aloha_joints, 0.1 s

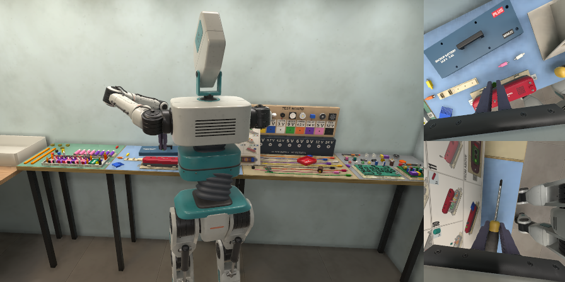R joints 77 30 -92 121 -103 89 19, 332 -79 50, -1 -1 -100, -95 30 1, 29. L joints 106 37 -117 100 100 -71 28, 466 181 95, 0 0 -100, -51 -86 0, 12. Torso joints 380. Base. Camera -1049 264 712, 91 -23 -35, -24 -97 2
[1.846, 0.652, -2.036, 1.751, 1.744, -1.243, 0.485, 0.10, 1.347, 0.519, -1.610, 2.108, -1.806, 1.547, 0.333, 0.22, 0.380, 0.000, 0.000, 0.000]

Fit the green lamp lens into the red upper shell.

[1.846, 0.651, -2.036, 1.751, 1.743, -1.243, 0.485, 0.00, 1.313, 0.518, -1.639, 2.090, -1.855, 1.519, 0.324, 0.00, 0.380, 0.000, 0.000, 0.000]
